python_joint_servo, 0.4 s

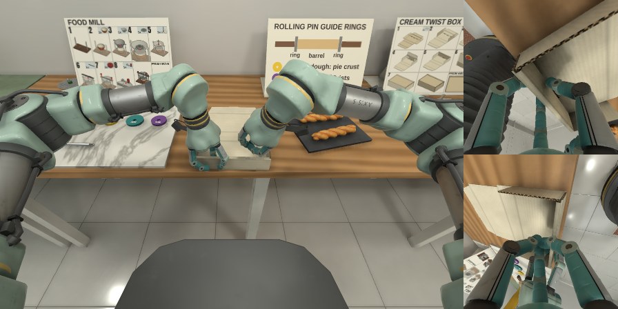R joints 87 30 -75 120 -143 108 82, 511 -53 89, 38 22 -90, -83 51 -23, 0, tips 0 -6 147, 1 3 143, -8 1 148. L joints 89 27 -86 102 -119 101 43, 499 54 29, 0 -17 -99, 100 -2 0, 26, tips 0 18 147, 19 -11 147, -19 -11 147. Torso joints 247. Base. Head 0 46. Camera 125 0 464, 68 0 -73, 0 -100 0
right.servo_j([1.525, 0.529, -1.317, 2.099, -2.500, 1.878, 1.438])
right.gripper.move(0.000)
right.move_thumb(0.000, -0.006, 0.147)
right.move_index(0.001, 0.003, 0.143)
right.move_middle(-0.008, 0.001, 0.148)
left.servo_j([1.561, 0.469, -1.501, 1.782, -2.082, 1.765, 0.745])
left.gripper.move(0.026)
left.move_thumb(0.000, 0.018, 0.147)
left.move_index(0.019, -0.011, 0.147)
left.move_middle(-0.019, -0.011, 0.147)
torso.move(0.247)
base.move(0.000, 0.000, 0.000)
head.move(-0.001, 0.800)

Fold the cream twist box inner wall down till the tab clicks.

right.gripper.move(0.035)
right.move_thumb(0.000, 0.021, 0.129)
right.move_index(-0.021, -0.013, 0.122)
right.move_middle(0.027, -0.015, 0.118)
left.gripper.move(0.004)
left.move_thumb(0.000, -0.006, 0.138)
left.move_index(0.016, -0.008, 0.146)
left.move_middle(-0.014, -0.008, 0.146)
head.move(-0.002, 0.799)
